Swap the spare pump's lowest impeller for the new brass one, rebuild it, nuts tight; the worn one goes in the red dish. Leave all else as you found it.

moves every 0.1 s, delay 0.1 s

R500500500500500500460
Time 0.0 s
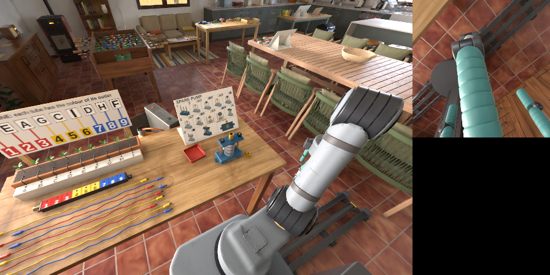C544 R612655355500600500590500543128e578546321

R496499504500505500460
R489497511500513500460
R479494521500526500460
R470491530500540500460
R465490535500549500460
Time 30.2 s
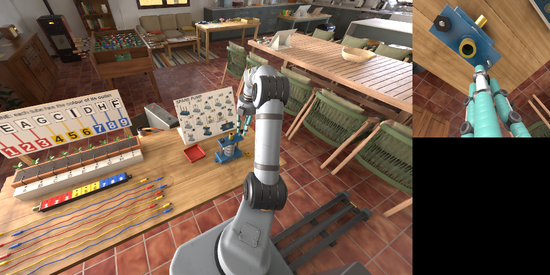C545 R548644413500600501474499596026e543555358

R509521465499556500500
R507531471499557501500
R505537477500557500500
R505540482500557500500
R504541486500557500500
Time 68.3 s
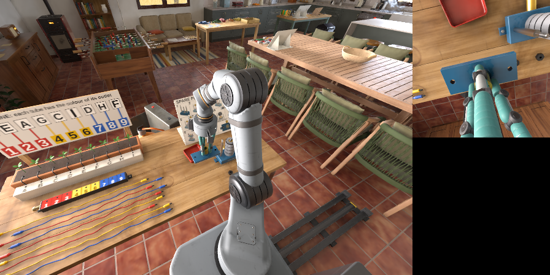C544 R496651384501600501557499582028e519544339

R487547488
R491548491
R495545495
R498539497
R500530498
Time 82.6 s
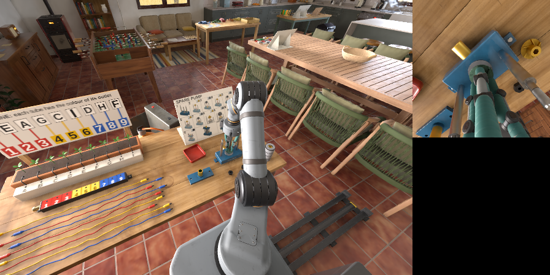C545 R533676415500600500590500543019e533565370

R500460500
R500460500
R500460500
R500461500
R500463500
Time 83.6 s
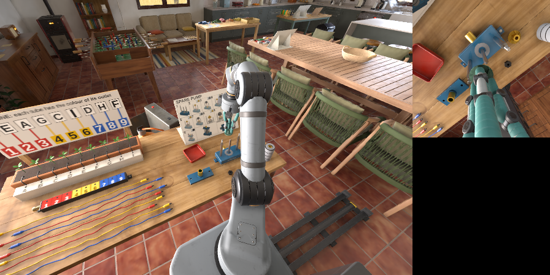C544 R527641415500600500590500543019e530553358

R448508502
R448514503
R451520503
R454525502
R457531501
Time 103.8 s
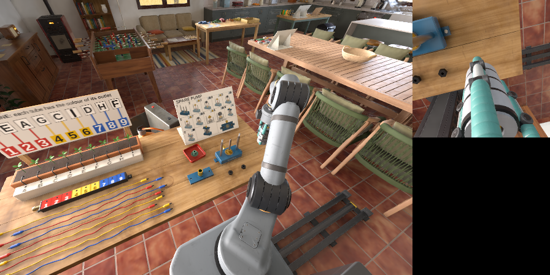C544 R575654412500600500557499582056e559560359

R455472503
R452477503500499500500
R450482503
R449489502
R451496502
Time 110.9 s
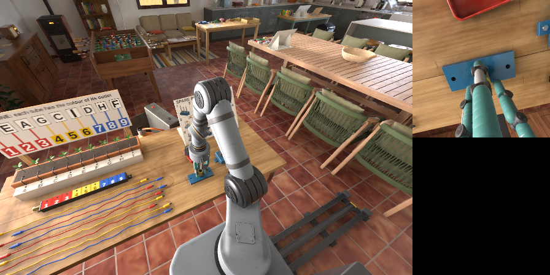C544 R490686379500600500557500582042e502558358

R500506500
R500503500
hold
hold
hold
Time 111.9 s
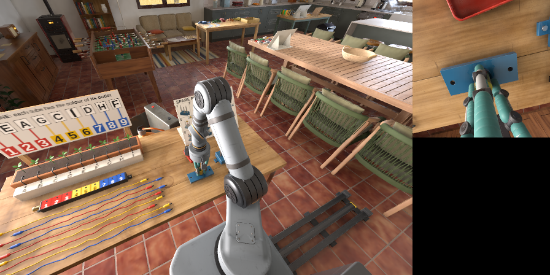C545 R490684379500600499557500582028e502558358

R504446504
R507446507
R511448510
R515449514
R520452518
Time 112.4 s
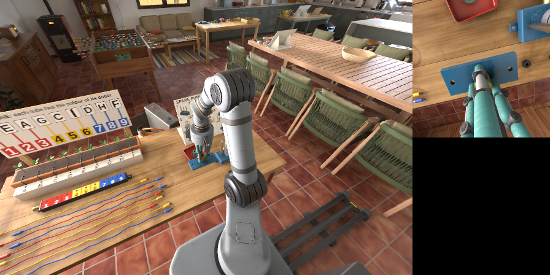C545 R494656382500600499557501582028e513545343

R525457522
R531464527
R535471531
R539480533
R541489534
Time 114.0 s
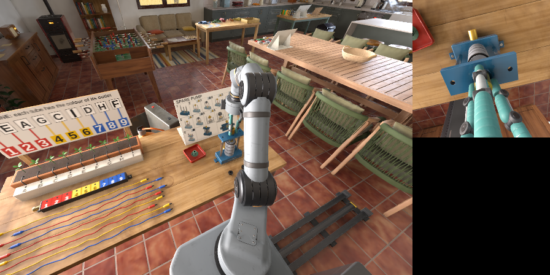C545 R533644415500600500557500582028e533554358

hold
R500498499
R500500499
R500501499
R500502499
R500503499
R500504499
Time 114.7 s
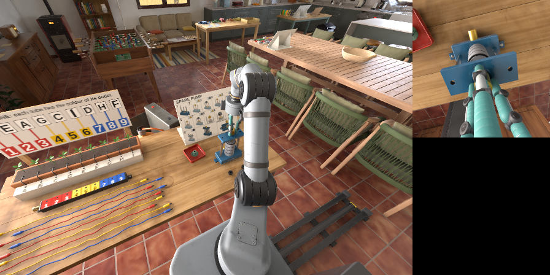C545 R533645415500600500557500582028e533554358

R500503499
R500503499
R500503499
R500503499
R500503500
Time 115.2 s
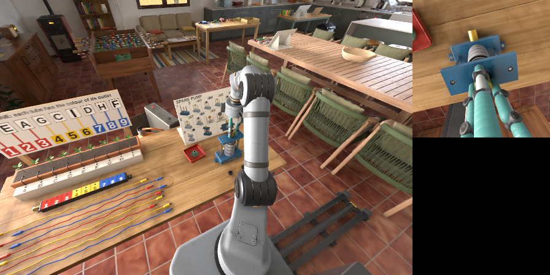C545 R533648415500600500557500582028e533554359

R500503500
R500503499
R500503499
R500503499
R500503499
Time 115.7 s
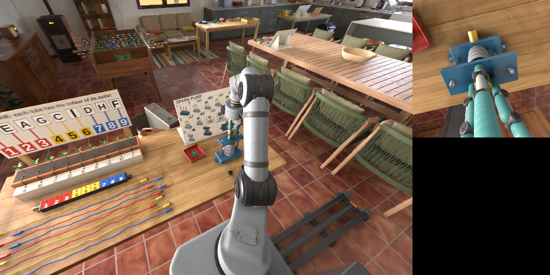C545 R533652415500600500557500582028e533555360

R500502499
R500500499
hold
hold
R500501500500501500510
R500501500500501500507
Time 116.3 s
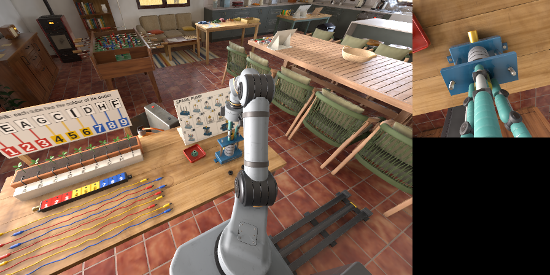C545 R533653415500600500557500582027e534556361

R500501499500500500500
hold
R500496500500500500508
R500488500
R500481500500500500503
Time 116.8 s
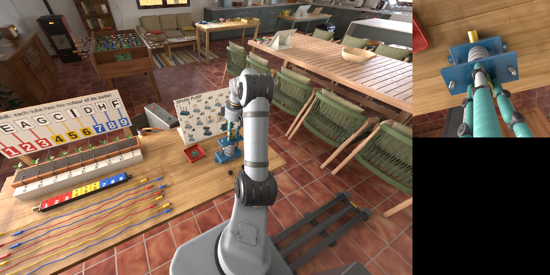C544 R533653415500600500557500582035e534555361

R500475500
R500475496500499500500
R500480489500497500500
R500487479500495500500
R500494468499492500500e506486473
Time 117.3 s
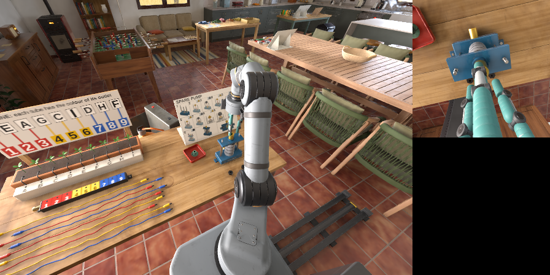C545 R533641413500600501555499583038e534551355

R500505461499491500500
R500517459499491500500
R499528463499491500500
R499536469499490500500
R500542476499490500500
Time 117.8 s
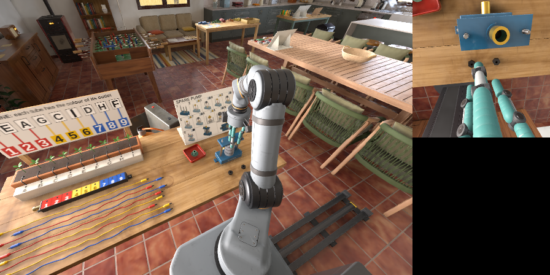C544 R533647394500600501541499591038e536544342

R500545481500491500500
R500547486500491500500
R500548490500491501500
R500544494500491501500
R501537497500491500500
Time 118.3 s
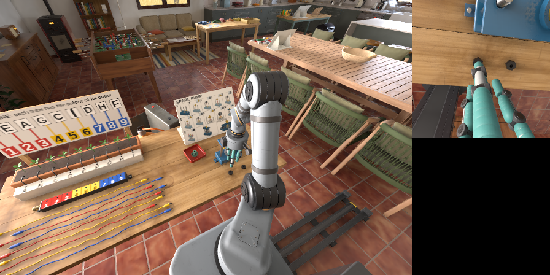C544 R532672384500600500524500597038e536550350

R500528498500492500500
R499520499500494500500
R500511500501496500500
R500504500
hold
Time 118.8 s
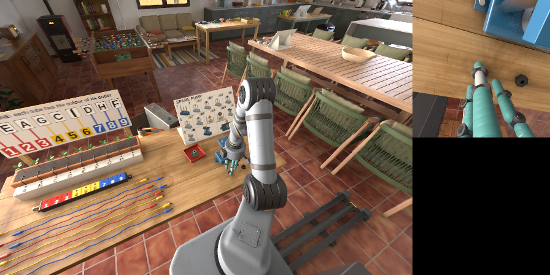C545 R532686383500600500511500599038e535558360

hold
hold
hold
R500508501
R501515501500501500500
R501516500
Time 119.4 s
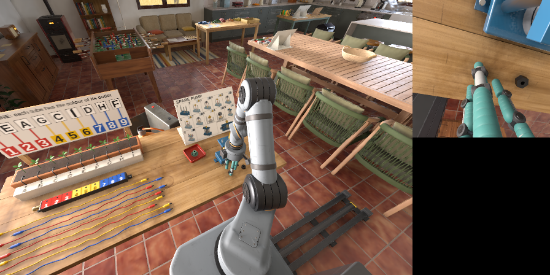C544 R532687383500600501511500599038e535559361

R500512500500501500478
R500506500
R500503500
hold
hold
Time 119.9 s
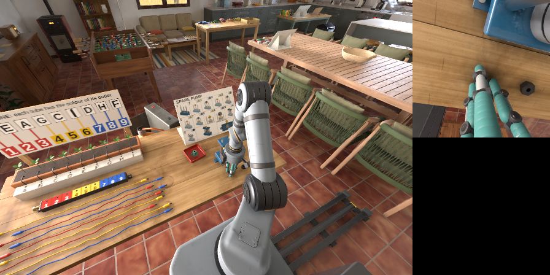C544 R533693383500600500513500599027e534563365

R500493500
R500483500500498500500
R500470500500492500500
R499460501500486500500
R498453503499481500500
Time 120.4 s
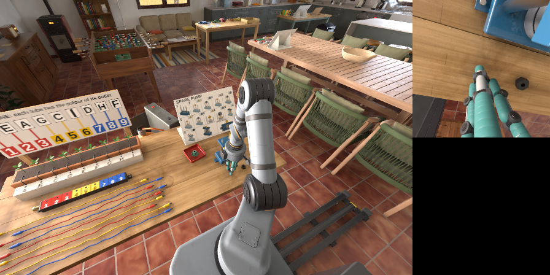C545 R533686383500600501507499600025e535557360

R497450507499477500500
R495450511499475500500
R493452514499475500500
R489456521500475500500
R487461528500475500500
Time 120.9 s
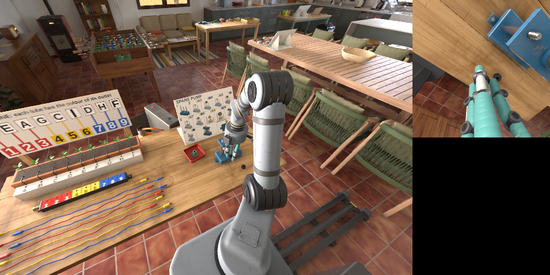C544 R531659387499600500466500594025e536546344

R484471533500475499500
R483482537500475500500
R484494534500477500500
R486503528500480500500
R492507518501486500500
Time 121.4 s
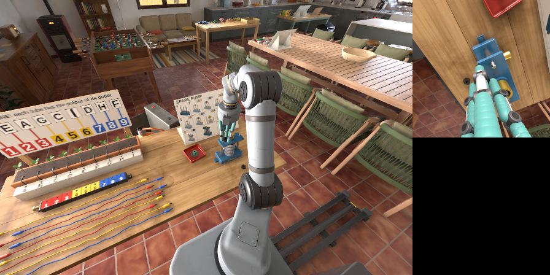C544 R523645404500600499428500570025e531549351

R496508508501493500500
hold
R500501500
hold
hold
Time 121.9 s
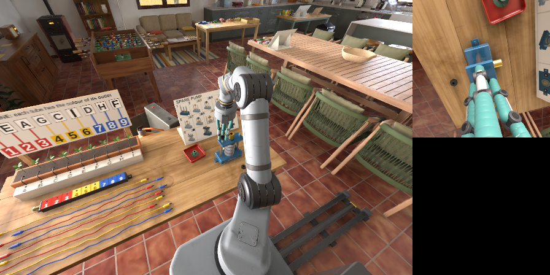C544 R520648409500600500420500559025e529552355

R500501501
R500502501
R500504501
R500505500
R500505500
R500505500
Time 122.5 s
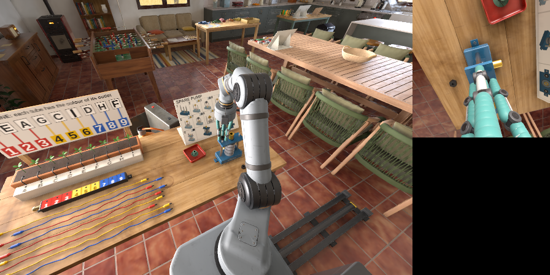C544 R520650409500600499420500559025e529553356

R500506500
R500506500
R500506500
R500505500
R500504500
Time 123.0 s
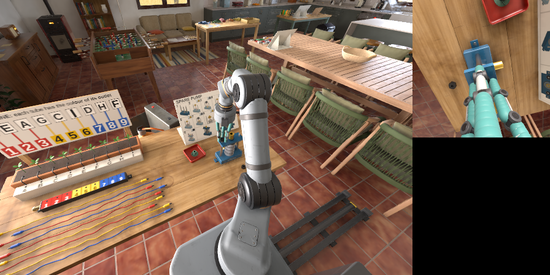C544 R520653409500600500420500559025e529554357

R500500500
hold
hold
hold
hold
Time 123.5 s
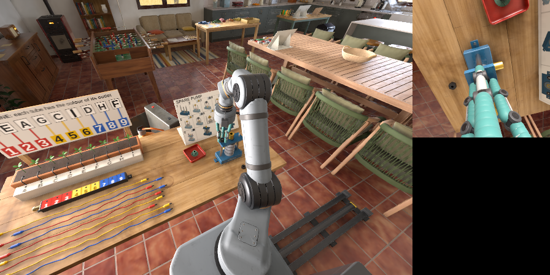C544 R520653409500600500420500559025e529554357

hold
R500500500500525500506
R500500500500550500500
R500500500500558500500
R500500500500559500500
R500500500500560500500
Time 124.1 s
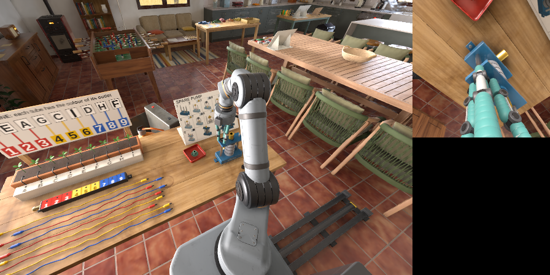C544 R520653409500600500466500594026e528553357

R500500500500559500500
R500500500500558500500
R500500500500559500500
R500500500500560500500
R500500501500559500500
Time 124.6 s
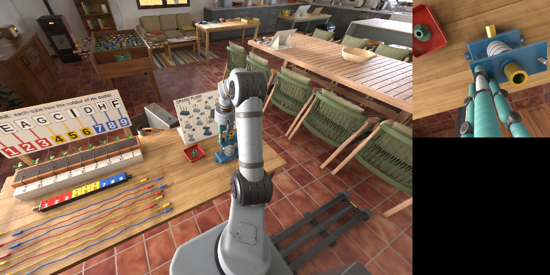C544 R520653409500600500570500572026e526552357

R500500501500559500500
R500500501500559500500
R500500501500559500500
R500500501500559500500
R500500501500559500500
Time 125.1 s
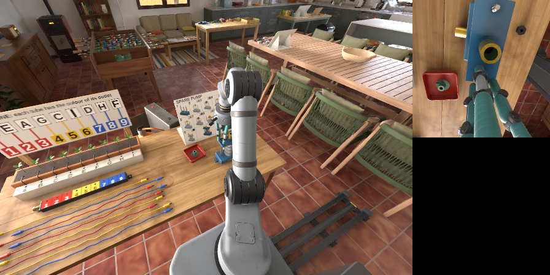C544 R520653409500600500595500468026e523551357

R500500501500559500500
R500500501500559500500
R500500501500559500500
R501500501500559500500
R501500501500559500500e498501501
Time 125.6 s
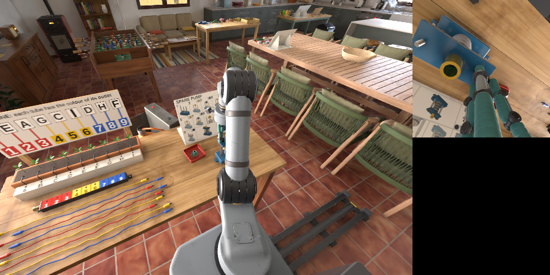C544 R520653409500600500512500401026e520551357

R501500501500560500500
R501500501500560500500
R501500501500559500500
R501500501500555500510
R501500501500535500507
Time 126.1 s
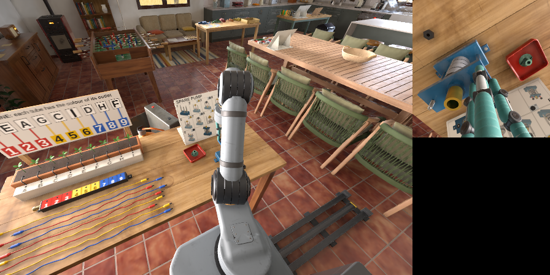C544 R520653409500600500416500446026e517552357

hold
hold
R499500499499500500500
R499500499
hold
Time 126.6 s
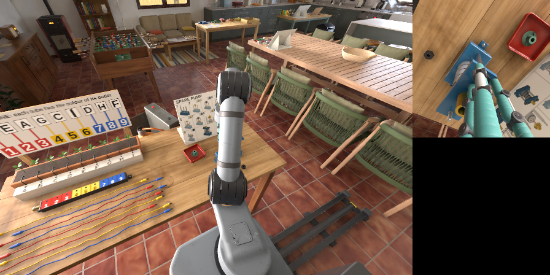C544 R520653409500600500403500474033e516552357

hold
R500500500500475500500
R500500500501450500500
R501500500501441500500
R501500500500441500500
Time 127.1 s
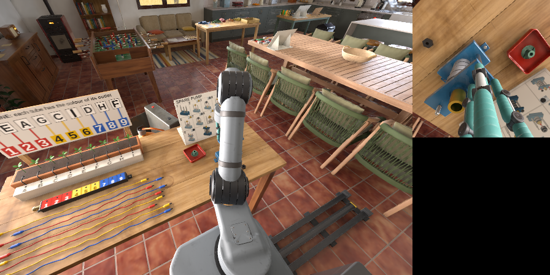C544 R520654409500600500419500441033e517552357

R500500500500441500500
R500500500500441500500
R500500500500441500500
R500500500500442500500
R500500500499441500500
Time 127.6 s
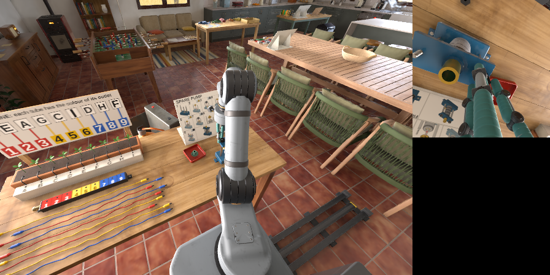C544 R521653409501600500517500401033e520551357

R500500500499441500500
R500500500500441501500
R500500500500441501500
R500500500500441500500
R500501500500442500500
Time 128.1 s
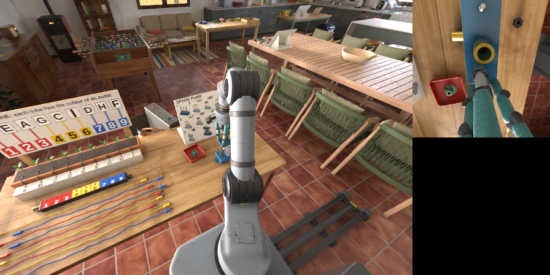C544 R520653409500600500596500472033e523551357

R500500500499441500500
R500500500499441500500
R500500500500441501500
R500500500500442501500
R500500500500441500500
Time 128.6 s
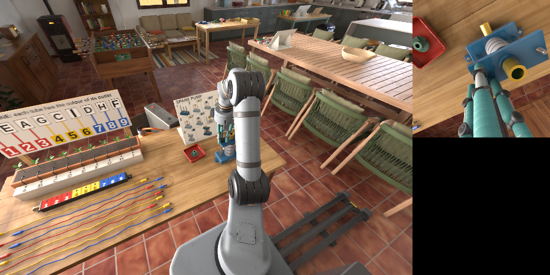C544 R520654409500600500567500574033e525552357

R500500500500441500500
R500500500500441500500
R501500500500442500500
R500500500500441500500
R500500500500445500489
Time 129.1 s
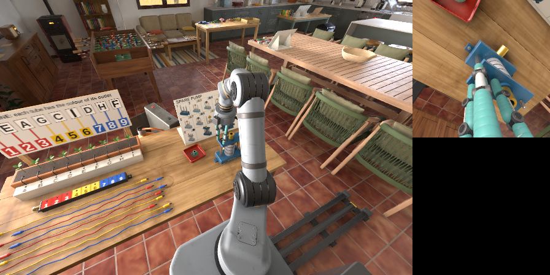C544 R520653409500600500463500593033e528553357

R500500500500464500500
R500500500500489500500
R500500500500521500500e503501499
R500500500500547500500
R500500500500558500500
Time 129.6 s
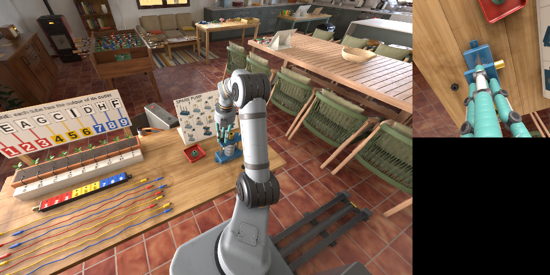C544 R521654409500600500429500571026e529554357

R500500500500560500500
R500500500500559500500
R500500500500559500500
R500500500500559500500
R500500501500559500500
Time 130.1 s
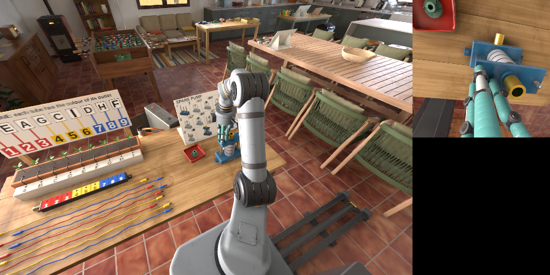C544 R520654409500600500532500595026e527553357

R500500501500559500500
R500500501500560500500
R500500501500560500500
R500500501500559500500
R500500501500559500500
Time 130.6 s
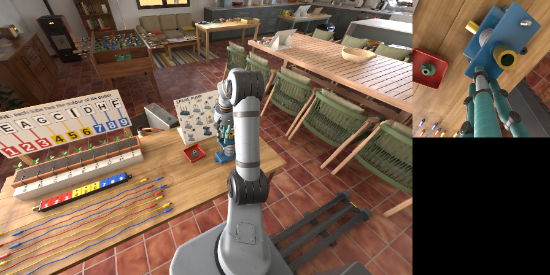C544 R520654409500600500599500512026e525552357

R500500501500559500500
R501500501500559500500
R501500501500559500500
R501500501500559500500
R501500501500560500500
